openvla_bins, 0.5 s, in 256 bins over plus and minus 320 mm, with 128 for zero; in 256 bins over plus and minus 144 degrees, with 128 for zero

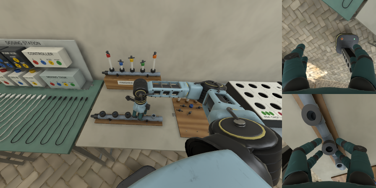R -2 125 587, 0 68 73, 46 -65 61, 32, tips 19 -24 131, 19 24 131, -19 24 131, -19 -24 131. L -463 236 217, 0 68 73, 87 -36 34, 112, tips 19 66 131, 19 -66 131, -19 -66 131, -19 66 131. Base. Head -29 47. Camera 1389, 0 -68 -73

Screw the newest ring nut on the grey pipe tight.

128 128 128 128 97 95 55 128 130 128 128 127 128 128 127 128 128 129 128 128 128 128 128 128 128 255 128 128 128 128 128 128 128 128 128 128 128 128 128 128 128 128 128
